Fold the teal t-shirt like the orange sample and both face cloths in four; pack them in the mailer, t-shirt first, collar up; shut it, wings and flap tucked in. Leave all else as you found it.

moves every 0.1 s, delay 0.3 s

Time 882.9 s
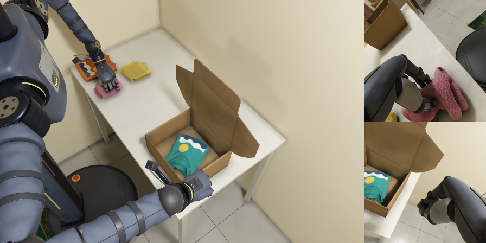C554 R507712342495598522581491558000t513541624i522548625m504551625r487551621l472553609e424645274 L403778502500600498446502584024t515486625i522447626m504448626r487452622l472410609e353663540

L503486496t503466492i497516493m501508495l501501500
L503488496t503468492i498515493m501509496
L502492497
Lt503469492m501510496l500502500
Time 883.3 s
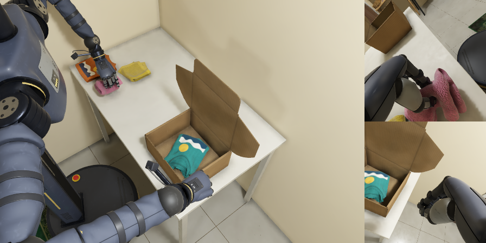C554 R507713342495597522581491558000t513541624i522548625m504551625r487551621l472553609e424645274 L405770501501600498446502584017t514483624i521452625m504449626r487452622l472410609e352657541

L499500499t503470492i498516493
Lt503470492m500511495
L498501500t503469491l500502500
Lt503468491
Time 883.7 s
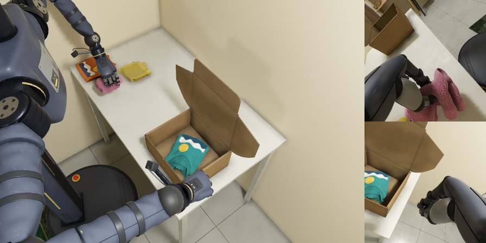C554 R507713342495597522581491558000t513541624i522548625m504551625r487551621l472553609e424644274 L406767500501600498446502584015t514480625i520451625m505450627r487452622l473412609e351654541

hold
Ri500502500 Ll500501500
Lt503467491l500501500
Ll500501500
L499501499l500501500
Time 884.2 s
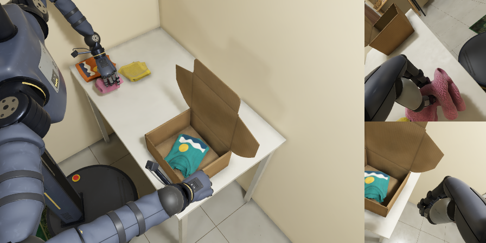C554 R507713342495597522581491558000t513541624i522548625m504551625r487551621l472553609e424644274 L406767500501600498446502584014t514480625i521451625m502451627r487452622l473416609e351654541

L504497496l500501500
L509492492500499500500l500501500
L512489490l500501500
L513488489500498500500l500501500
L514487488l500501500
L516486487500498499500l500501500
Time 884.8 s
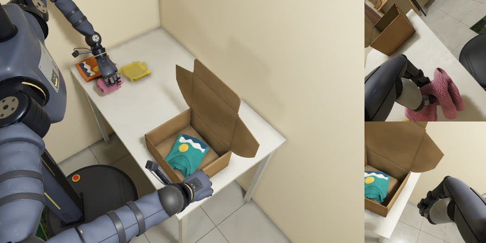C554 R507712342495598522581491558000t513541624i522548625m504551625r487551621l472553609e424644274 L408765498500600498445502584014t514480625i521451625m502451627r487452622l473417609e352654541

L517486485l500501500
L518487484500498500500l500501500
L519487483l500501500
L520487481500498500500l500501500
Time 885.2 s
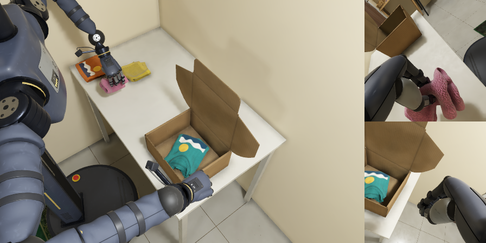C554 R507713342495597522581491558000t513541624i522548625m504551625r487551621l472553609e424644274 L414760494501600498444502583014t514480625i521451625m502451627r487452622l472418609e353654542

L521487479500498500500l500501500
L522486478500498500500l500501500
L522485476500498500500l500501500
Ri501503501 L523486475500498500500l500501500
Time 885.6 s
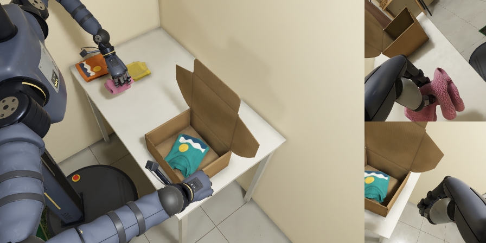C554 R507713342495598522581491558000t513541624i522548625m504551625r487551621l472553609e424644274 L424753486501600498442502581014t513480625i521451625m502451627r487452622l472419609e357656542

L524486474500498500500l500501500
Ri500502500 L525486473500497500500l500501500
L525486472l500502500
L525487472500498500500
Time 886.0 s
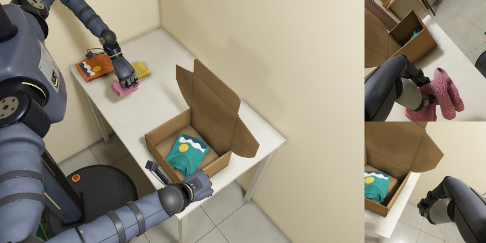C554 R507713342495598522581491558000t513541624i522549625m504551625r487551621l472553609e424644274 L434746477501600498440502580014t513480625i521451625m502451627r487452622l472420609e364661541

L525489471500498500500
L525491471500498499500l500502500
L526494471500498499500
L526496471500497500500
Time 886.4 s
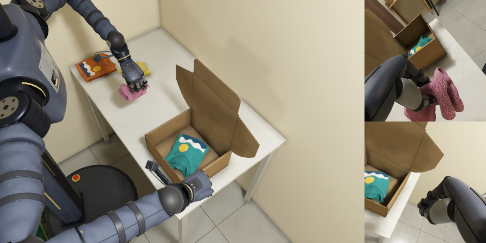C554 R507713342495598522581491558000t513541624i522549625m504551625r487551621l472553609e424644274 L446740465501600498437502578014t513480625i521451625m502451627r487452622l472422609e375669539

L527498470l500502500
L527500470500498499500
L527501469500497499500e540511475
L528501469l500502500e540509473
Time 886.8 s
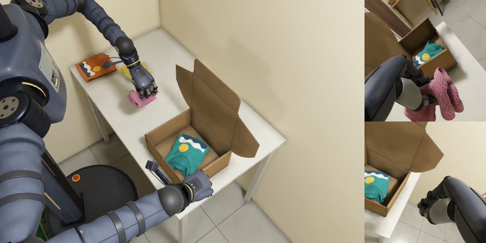C554 R507713342495598522581491558000t513541624i522549625m504551625r487551621l472553609e424645274 L458737453501600498435502576014t512480625i521452625m502451627r487452622l472424609e390677533

L528501469500498500500
L527501469500497500500
Ri501503500 L527501470l501502500
L525502471500498499500
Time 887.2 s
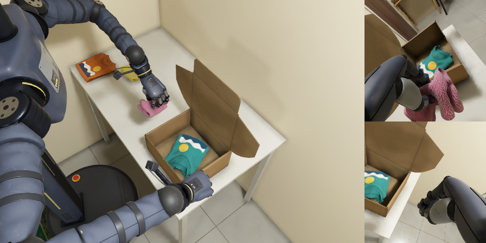C554 R507713342495598522581491558000t513541624i522549625m504551625r487551621l472553609e424645274 L471737440501600498433502574014t512480625i521452625m502450627r487452622l472426609e405683523

L524502474500497499500
L522502476t506467490l500501500
L520503478500498500500
L518506479500498500500l500501500
